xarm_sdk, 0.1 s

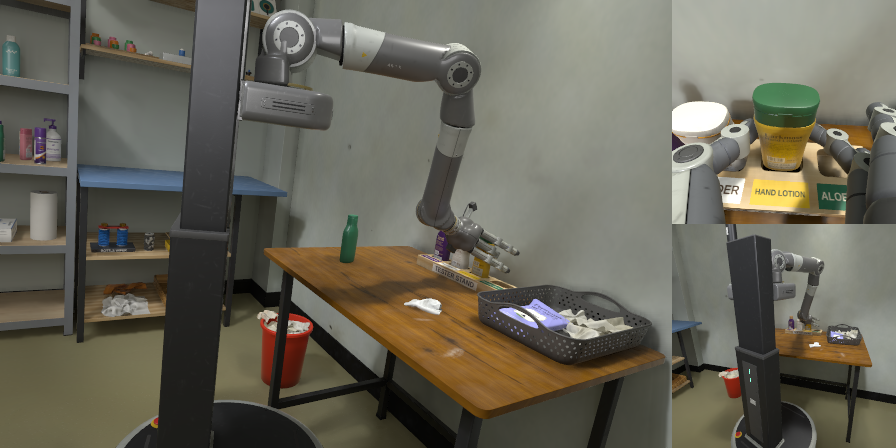R 755 164 867, 85 30 -44, 33 -94 0, 52, tips 0 -39 176, 30 100 175, 0 36 178, -30 100 175. Base. Camera -46 -1096 1162, 23 95 -19, 97 -21 13
arm.set_servo_cartesian([754.8, 164.2, 867.2, -179.4, -63.9, 18.6])
arm.set_gripper_position(292)
arm.move_thumb(0.0, -39.5, 175.6)
arm.move_index(30.3, 99.5, 174.9)
arm.move_middle(0.0, 36.2, 177.5)
arm.move_ring(-30.3, 99.9, 174.6)
base.move(0.0, 0.0, 0.0)

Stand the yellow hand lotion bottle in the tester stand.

arm.set_servo_cartesian([754.9, 164.3, 863.0, -179.5, -63.9, 18.7])
arm.set_gripper_position(209)
arm.move_thumb(0.0, -18.7, 170.7)
arm.move_index(30.3, 99.3, 175.0)
arm.move_middle(0.0, 7.1, 168.4)
arm.move_ring(-30.3, 99.6, 174.8)
